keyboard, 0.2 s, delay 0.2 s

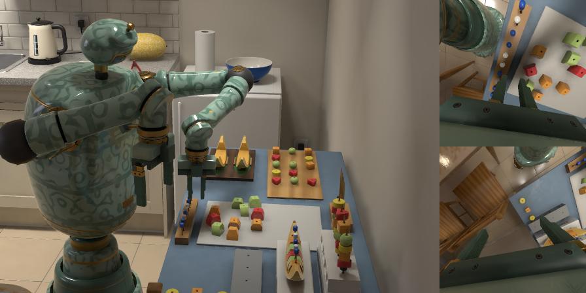R -140 591 1235, 0 100 0, 41 0 91, 110. L -65 808 1656, -2 100 0, 100 2 5, 25. Base. Camera 1721, 0 37 93, 100 -1 0

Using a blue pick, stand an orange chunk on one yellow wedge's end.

L> a16 f12 s27 e2
